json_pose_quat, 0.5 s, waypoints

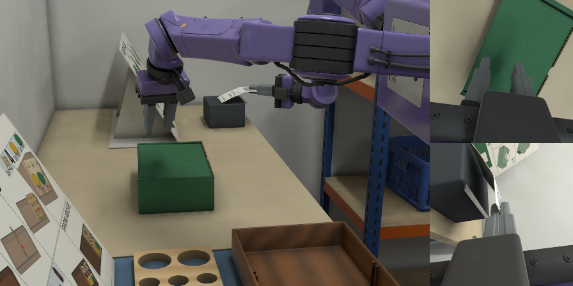R 361 -623 109, 91 -40 -1, 1 0 100, 0. L 618 -38 161, 14 -38 -91, -94 -34 0, 30. Base. Camera 546 1136 484, -4 -95 -30, -100 4 0
{"right": {"position": [0.361, -0.623, 0.109], "rotation": [0.590, 0.595, 0.388, 0.384], "gripper": 0.000}, "left": {"position": [0.618, -0.038, 0.161], "rotation": [0.120, 0.802, -0.560, 0.170], "gripper": 0.030}, "base": [0.000, 0.000, 0.000]}

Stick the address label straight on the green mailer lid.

{"right": {"position": [0.467, -0.435, 0.105], "rotation": [0.433, 0.592, 0.510, 0.449]}, "left": {"position": [0.619, -0.037, 0.160]}}
